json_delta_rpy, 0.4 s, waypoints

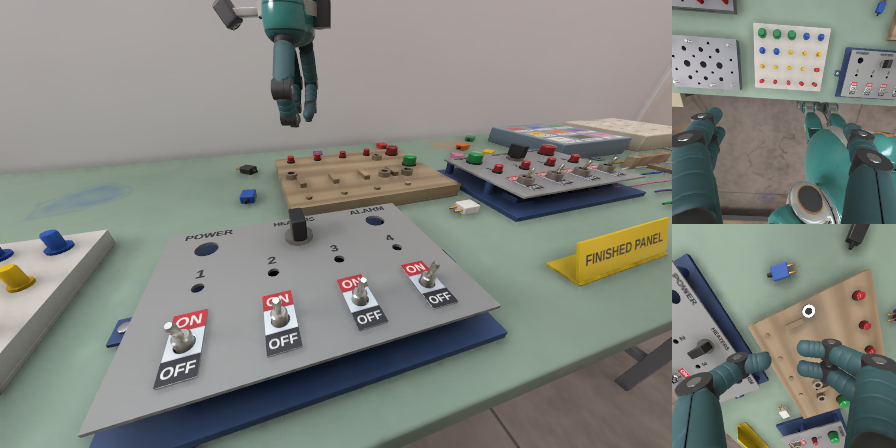R 539 -84 118, 0 0 -100, 93 -38 0, 24, tips 0 -21 129, 12 20 130, -12 20 130. L 306 315 391, 0 0 -100, 0 -100 0, 126, tips 0 75 145, 12 -74 147, -12 -74 147. Base. Head -18 33. Camera 193 -27 183, 80 -26 -55, -30 -95 0

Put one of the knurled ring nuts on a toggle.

{"right": {"position": {"x": 38.5, "y": 9.6, "z": -7.8}, "rotation": {"roll": -0.1, "pitch": -0.2, "yaw": -2.1}, "thumb": {"thumb_x": 0.0, "thumb_y": 0.1, "thumb_z": 0.2}, "index": {"index_x": 0.0, "index_y": 0.4, "index_z": 0.1}, "middle": {"middle_x": 0.0, "middle_y": 0.4, "middle_z": 0.1}}, "left": {"position": {"x": -0.1, "y": -0.1, "z": 0.2}}, "head": {"pan": 0.0, "tilt": -0.1}}
